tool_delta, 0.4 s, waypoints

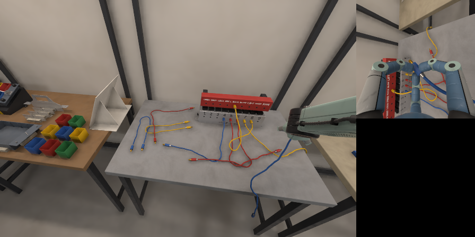R 495 435 424, 58 64 51, -47 77 -43, 13, tips 0 -13 131, 14 8 132, -13 8 132. Base. Camera 1565, 0 66 75, 100 0 0

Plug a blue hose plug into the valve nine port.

R458534612484447483487t500501500i487497491m514497491 B500500500
